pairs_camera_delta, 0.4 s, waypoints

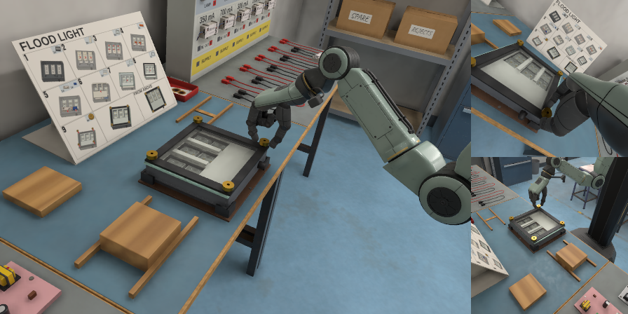R 74 -47 953, -13 82 56, -89 -35 29, 15, tips 20 32 149, 20 80 150, 9 53 82, -13 49 76. Base. Camera 576, 13 -81 -57

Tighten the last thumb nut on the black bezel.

position x=-1 y=-1 z=+1 grip=-1 thumb thumb_x=+0 thumb_y=+0 thumb_z=+0 index index_x=+0 index_y=+0 index_z=+0 middle middle_x=-1 middle_y=+0 middle_z=+6 ring ring_x=+0 ring_y=-1 ring_z=+4
